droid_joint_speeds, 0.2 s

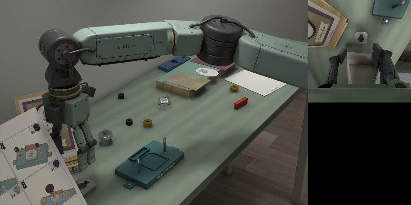R joints -9 102 -89 60 -79 94 151, 728 420 105, -1 5 -100, -99 -15 0, 69. Torso joints 588. Base. Camera 65 882 660, 58 -65 -48, -76 -65 -4

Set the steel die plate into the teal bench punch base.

[-0.07, -0.06, -0.06, -0.15, -0.04, -0.05, 0.03, 0.42, 0.000, 0.000, 0.000, 0.00]
